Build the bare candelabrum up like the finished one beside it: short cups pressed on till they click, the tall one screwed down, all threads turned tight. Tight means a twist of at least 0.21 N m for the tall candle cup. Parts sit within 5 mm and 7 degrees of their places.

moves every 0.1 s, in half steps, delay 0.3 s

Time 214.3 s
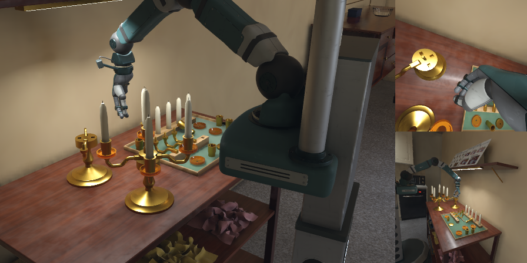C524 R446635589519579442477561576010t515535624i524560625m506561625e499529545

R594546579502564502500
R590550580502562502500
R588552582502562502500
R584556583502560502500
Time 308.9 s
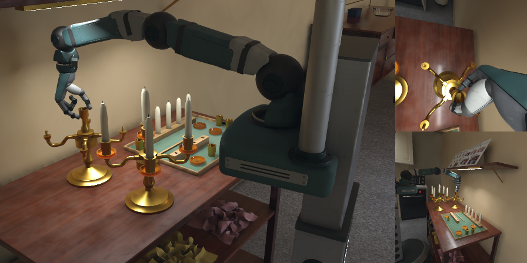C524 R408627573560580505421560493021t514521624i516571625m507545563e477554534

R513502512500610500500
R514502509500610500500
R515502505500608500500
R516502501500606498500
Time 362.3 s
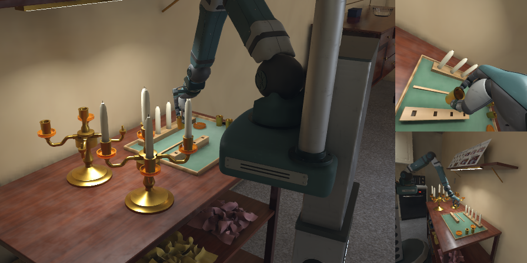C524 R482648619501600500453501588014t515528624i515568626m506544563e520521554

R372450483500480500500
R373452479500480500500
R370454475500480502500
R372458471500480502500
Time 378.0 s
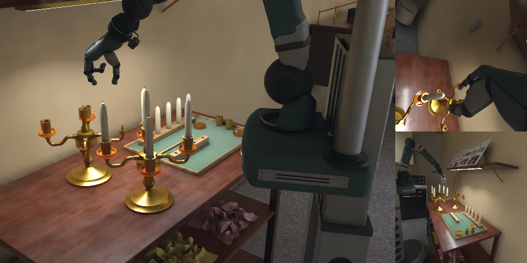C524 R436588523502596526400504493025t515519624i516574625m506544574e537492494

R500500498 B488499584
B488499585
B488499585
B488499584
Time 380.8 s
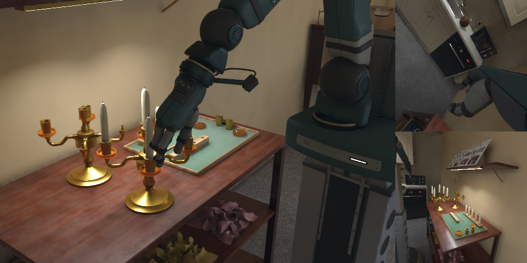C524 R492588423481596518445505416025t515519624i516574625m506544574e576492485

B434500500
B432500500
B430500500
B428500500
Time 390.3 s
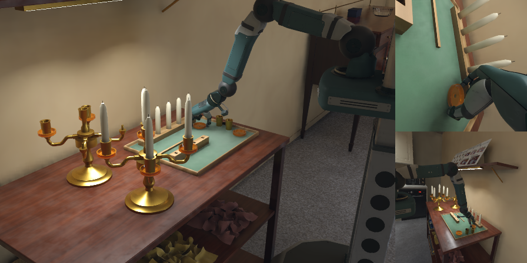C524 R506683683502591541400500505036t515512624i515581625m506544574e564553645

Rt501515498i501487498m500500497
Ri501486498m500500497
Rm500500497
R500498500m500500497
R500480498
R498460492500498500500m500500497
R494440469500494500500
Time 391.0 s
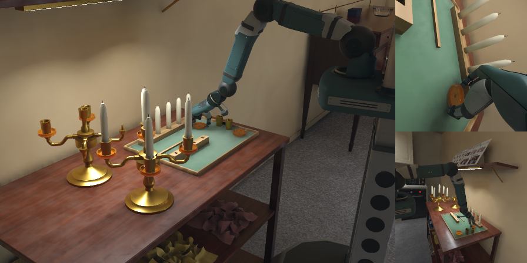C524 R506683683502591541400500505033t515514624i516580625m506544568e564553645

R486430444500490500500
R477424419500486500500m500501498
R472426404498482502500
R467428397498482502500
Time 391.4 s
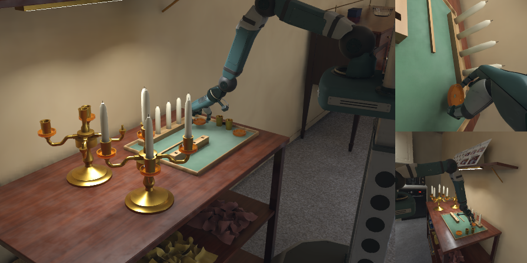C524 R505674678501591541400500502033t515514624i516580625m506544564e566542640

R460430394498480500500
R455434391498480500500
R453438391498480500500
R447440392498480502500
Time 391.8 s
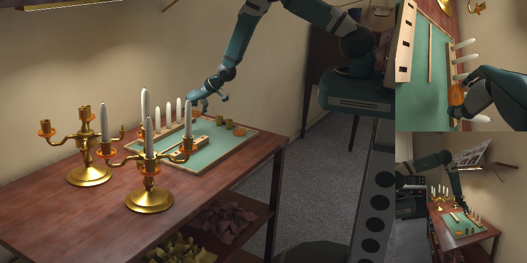C524 R499660661495591541400498491033t515514624i516580625m506545563e567532631

R443440393498480502500
R441444394498482500500
R437446392498482500500
R434448395498482502500
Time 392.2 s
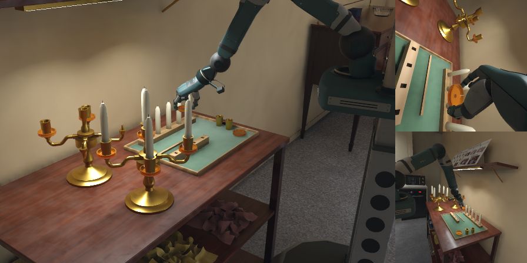C524 R489647639488591539403498476033t515514624i516580625m506545563e569523618

R432448396496484503500
R428452398496486501500
R422454400498486500500
R419460402498486502500
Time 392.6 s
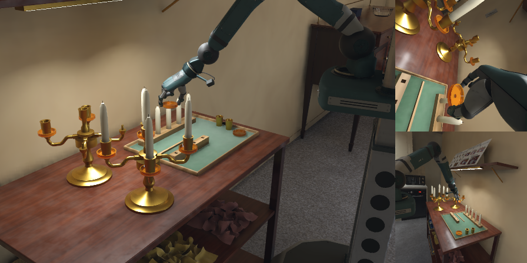C524 R474634615482592535408496461033t515514624i516580625m506545563e569521606

R417464403498488502500
R416474409496490503500
R418486419498492502500
R439506443498494502500
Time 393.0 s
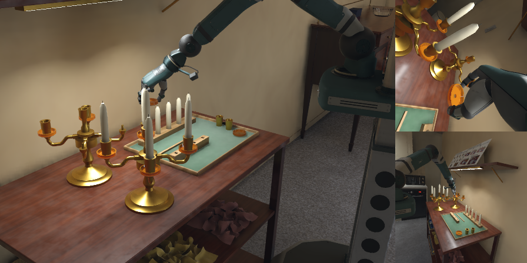C524 R459625597478592532412495453033t515514624i516580625m506545563e566525600

R463520467498496502500
R483518485
R495508495
hold
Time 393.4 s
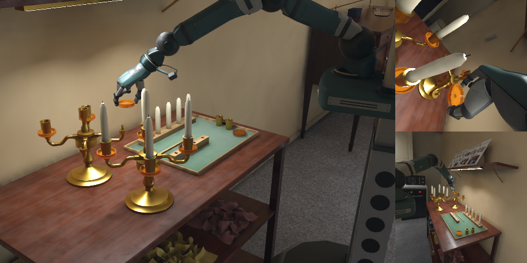C524 R441623580476593529415494448033t515514624i516580625m506545563e557541593

hold
R498514502500500500500
R497528505502500498500
R497534507
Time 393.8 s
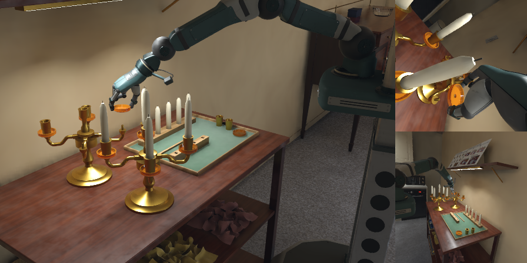C524 R440625579475593529415494447033t515514624i516580625m506545563e557543592

R497528507502498498500
R499518504
hold
R500500500500500500500
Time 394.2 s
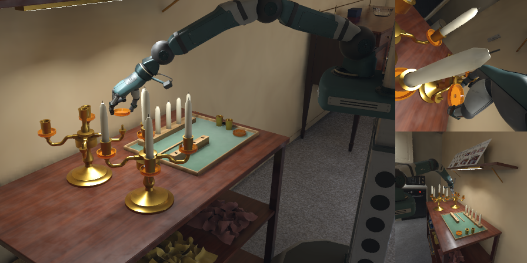C524 R439629579476593529415495447033t515514624i516580625m506545563e555546592

hold
hold
R502504502
R502510502
R500512500
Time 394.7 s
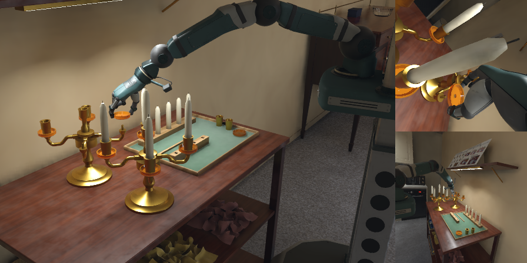C524 R439632580477593530416496447033t515514624i516580625m506545563e555548593

R500512500
R502512500500500498500
R502510500
R500510500
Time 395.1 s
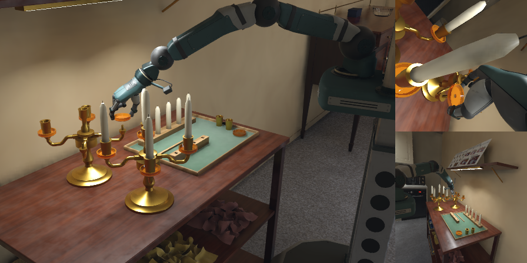C524 R439634580477593530416496447033t515514624i516580625m506545563e554549593

R500510500
R500510500
R500510500
R500512502
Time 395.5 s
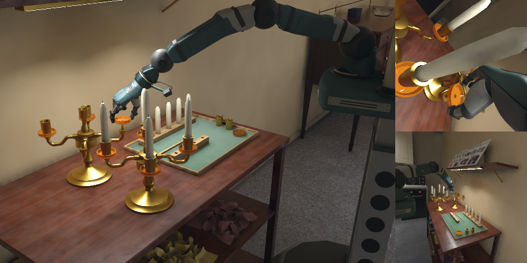C524 R440636580478593530415497447033t515514624i516580625m506545563e554550592

R500512502
R500510500
R500510500
R502512500
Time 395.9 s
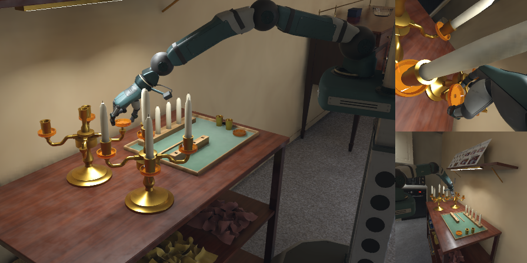C524 R440639580478593530415497447033t515514624i516580625m506545563e553552592

R502512500
R502512500
R500510500
hold
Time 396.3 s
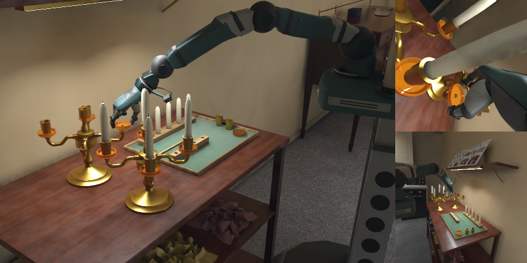C524 R440641580477593530415496447033t515514624i515580625m506545563e553553592

hold
hold
hold
Rt501511499i501488499
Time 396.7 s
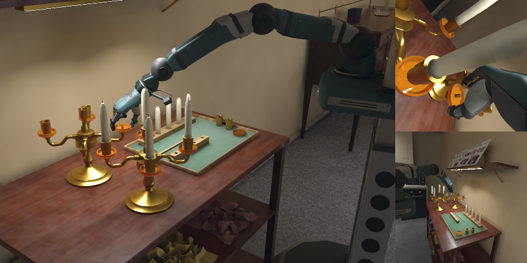C524 R440643580477593530415497447033t515514624i515580625m506545563e553555592

Rt500505500i500495500
Rt500499500i500501500
R500500502t500497500i500503500
Rt500496500i500504500
Rt500494500i500505500m500499504
Rt500496500i500503500m500499506
Rt500498500i500501500m500500506
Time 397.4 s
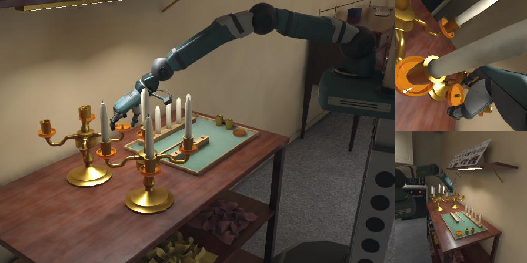C524 R440643580477593530415497447037t515512624i515583625m506545563e553555592

Rm500500506
Rm500500505
Rm500500504
hold
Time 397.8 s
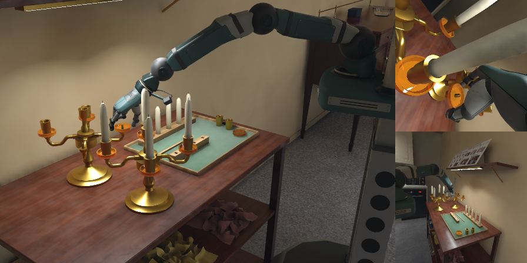C524 R440643580477593530415497447043t515507624i515586626m506544569e553555592

hold
R502482500
R505464503
R518458519500504500500
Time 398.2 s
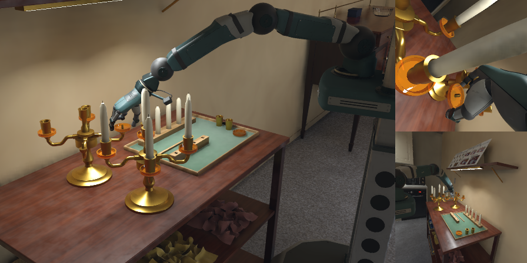C524 R440643580477593530415497447043t515507624i515586626m506544574e553555592

R537462539500506498500t500505500i500495500
R559472561500510498500t500501500i500499500
R578484580498514498500t500506500i500495500m500500499
R586498591498516498500t500504500i500495500m500500501
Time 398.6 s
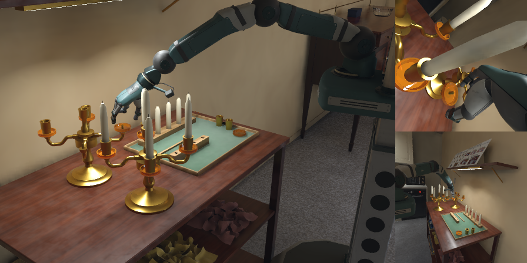C524 R444635584478593530414497448041t515508624i515585626m506544574e556545594

R589506594499516496500
R589512594499516496500t500503500i500495500
R589514596499518496500t500503500i500496500
R589516596497520496500t500504500
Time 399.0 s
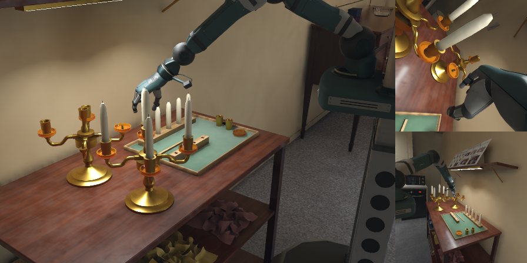C524 R459633599481593531410496456034t515513624i515580626m506544574e562531599

R587520595497520496500t500501500i500498500
R587524597499520496500t500506499i500493499m500500498
R587524597500522498500t501500500i500499500m500499500
R587524595498522498500t500501500i500502500
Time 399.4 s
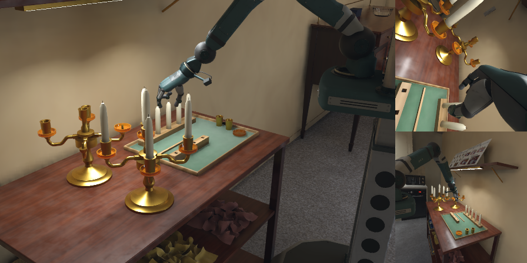C524 R478636618487594531405497469028t515516624i515576626m506544575e569521607

R587528595498524498500m500500501
R587530595500524498500
R587532597499524496500
R587534595497526496500
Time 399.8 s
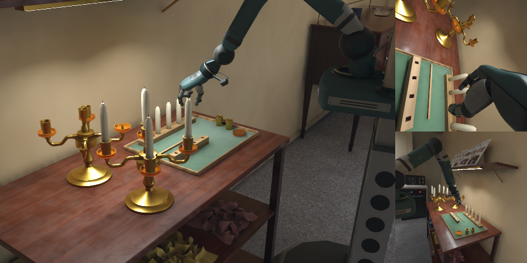C524 R497642637493595531401498485026t515518624i515574625m506543574e574517616

R586538593498528498500
R586542593498528498500
R584546591500528498500
R579550586500526498500
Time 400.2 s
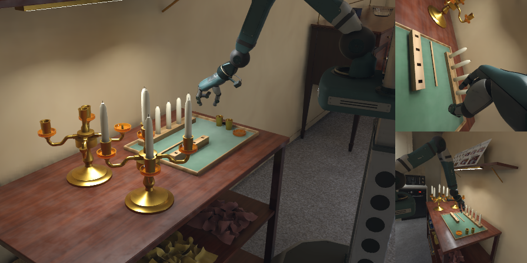C524 R516649655500595530400499504027t515518624i515576625m506544574e577517626

R571554575500524498500
R550550553500516500500
R529542533500510500500
R513524516
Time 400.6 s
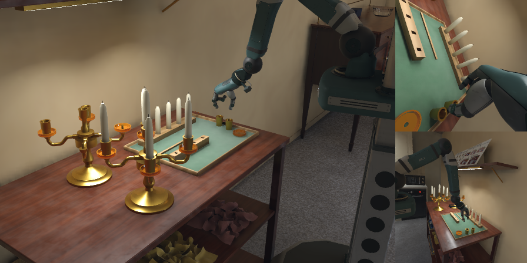C524 R534660675507596528403500525027t515518624i515576625m506544574e579524642

R506508507
hold
hold
R500516502
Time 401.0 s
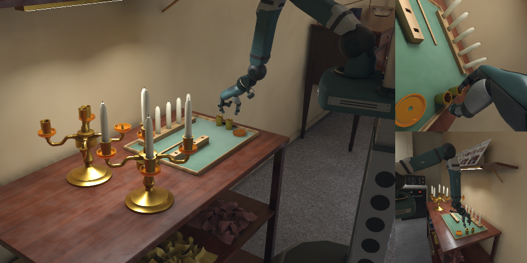C524 R538666679509596527404500529027t515518624i515576625m506544574e578529647

R498534502
R498542502
R498538502
R500532500
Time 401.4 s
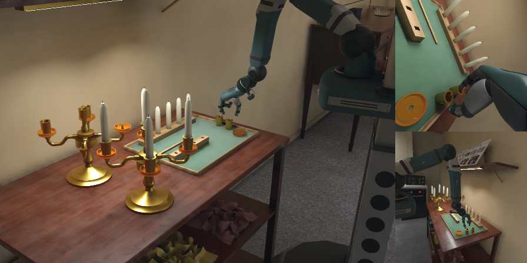C524 R539669679509596528404500529027t515518624i515576625m506544574e578530647

R500526500
R500514500
hold
hold
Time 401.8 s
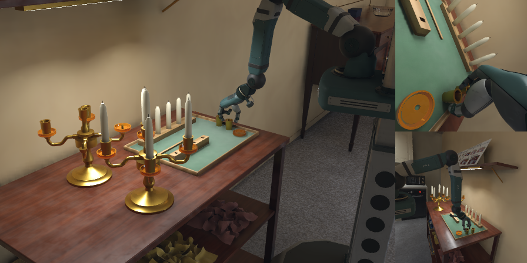C524 R538677679509596528404500529027t515518624i515576625m506544574e574539650

R500500500t500505500i500495500
hold
Rt500505500i500495500
Rt500504500i500495500
Rt500504500i500495500
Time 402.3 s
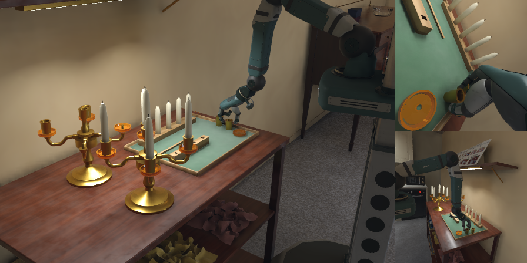C524 R538678679509596528404500529022t515521624i515572625m506544574e574539650

Rt500504500i500495500
Rt500502499i500497499
Rt501507498i501492498m500500498
Rt501512497i502488497m500500497
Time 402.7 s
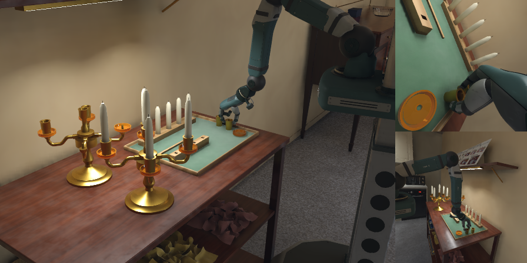C524 R538677679509596528404500529017t515524625i515568626m506544574e574539650

Rt501513497m500500497
Ri501488496m500500497
Rt501513497m500500497
Ri501488497m500500497
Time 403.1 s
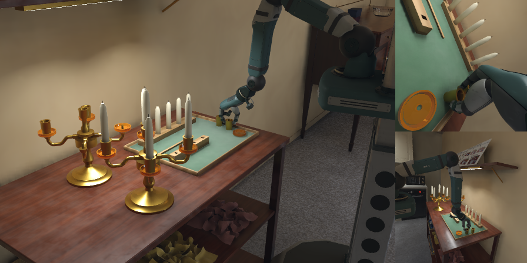C524 R538678679509596528404500529015t515525624i516567625m506544572e574539650

Rm500500497
hold
R500490500502498500500m500500497
R498472498
